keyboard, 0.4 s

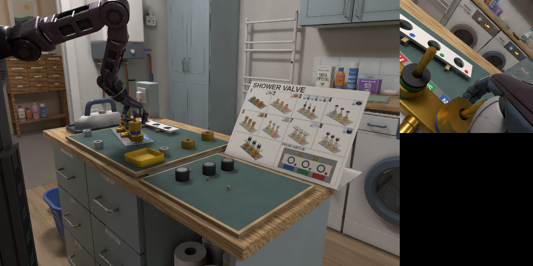R -264 282 1183, 0 100 0, 87 0 49, 59, tips 13 4 104, 20 75 105, 6 76 105, -9 34 56, -18 33 50. Base. Camera 372, 0 27 96, 100 0 0

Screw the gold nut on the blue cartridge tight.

> a1 f1 q16 x1
